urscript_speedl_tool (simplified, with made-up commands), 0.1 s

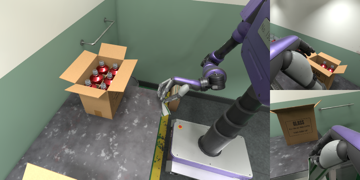R 208 750 610, -65 64 -41, -69 -26 67, 3, tips 23 77 216, 38 94 221, 7 118 217, -22 102 213, -48 105 191. L 68 385 -68, -69 56 46, 69 32 65, 168, tips 26 19 216, 37 -182 218, 7 -183 219, -22 -184 213, -49 -181 180. Camera 1610, 1 73 68, 100 -2 0

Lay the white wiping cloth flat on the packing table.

right: speedl(in_tool([0.014, 0.081, 0.055, 0.13, -0.02, 0.14]), a=5)
right: rq_move(255)
right: set_thumb([0.000, 0.000, 0.000])
right: set_index([0.000, 0.000, 0.000])
right: set_middle([0.000, 0.000, 0.000])
right: set_ring([0.000, 0.000, 0.000])
right: set_little([0.000, 0.000, 0.000])
left: speedl(in_tool([0.000, 0.000, 0.000, 0.00, 0.00, 0.00]), a=5)
left: rq_move(0)
left: set_thumb([0.000, 0.000, 0.000])
left: set_index([0.000, 0.000, 0.000])
left: set_middle([0.000, 0.000, 0.000])
left: set_ring([0.000, 0.000, 0.000])
left: set_little([0.000, 0.000, 0.000])
